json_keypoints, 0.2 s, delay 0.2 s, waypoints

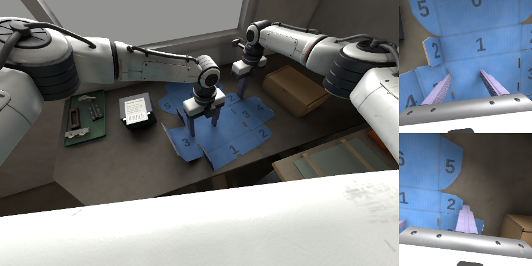R 626 -256 768, 0 -1 -100, 38 -92 0, 0. L 460 -61 765, 0 0 -100, 39 -92 0, 89. Base. Head -7 59. Camera 136 -8 1265, 52 -6 -85, -12 -99 0
{"right": {"points": [626.7, -255.5, 887.6, 622.6, -247.0, 767.5, 630.3, -265.5, 767.6]}, "left": {"points": [460.1, -61.2, 884.8, 481.5, -111.4, 764.7, 439.1, -10.6, 764.9]}, "base": [0.0, 0.0, 0.000], "head": [-0.116, 1.025]}

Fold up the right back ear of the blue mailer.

{"right": {"points": [621.4, -227.0, 927.5, 616.0, -215.9, 807.7, 623.9, -234.7, 807.4]}, "left": {"points": [460.0, -58.8, 873.6, 481.5, -109.5, 753.7, 439.0, -8.3, 753.6]}, "base": [-0.1, 0.1, 0.000]}
